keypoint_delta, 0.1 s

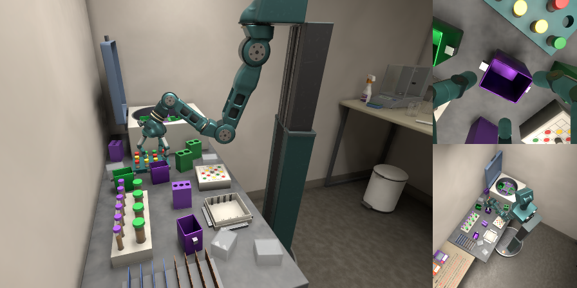R -247 475 904, 0 100 0, 91 0 41, 77, tips 0 -47 152, 41 23 153, -41 23 152. Base. Camera 610, 1 42 91, 100 -3 0

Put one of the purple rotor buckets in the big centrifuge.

R501518497496500496503500501t500500500i500500500m500500500
